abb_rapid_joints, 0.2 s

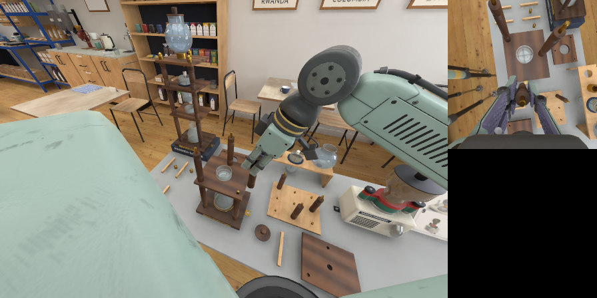R joints 40 104 -50 128 130 -90 -6, 452 210 321, -9 33 -94, 96 29 0, 20. Torso joints 619. Base. Head 48 42. Camera 212 62 615, 50 55 -67, 74 -67 0
MoveAbsJ [40.3,104.4,-49.6,127.9,130.3,-90.2,-6.3], vmax, fine, tool0;
g_MoveTo 20.2;
Set_torso [618.6];
Set_base [0.0,0.0,0.0];
Set_head [47.7,41.8];

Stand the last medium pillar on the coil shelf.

MoveAbsJ [35.8,106.3,-47.2,126.6,133.8,-90.9,-7.6], vmax, fine, tool0;
g_MoveTo 14.5;
Set_base [-0.1,0.1,0.0];
Set_head [47.6,41.8];
